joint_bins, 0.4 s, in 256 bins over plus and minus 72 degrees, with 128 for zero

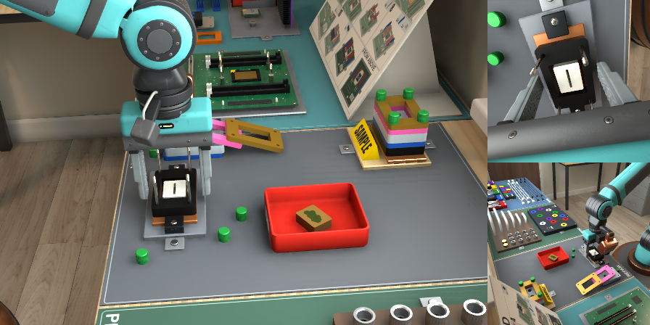R joints -31 -2 122 0 61 -84, 513 266 31, 0 0 -100, -91 -42 0, 72. Camera 851 -328 506, -31 78 -55, 94 35 -3

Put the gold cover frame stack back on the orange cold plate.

125 128 118 126 139 145 167
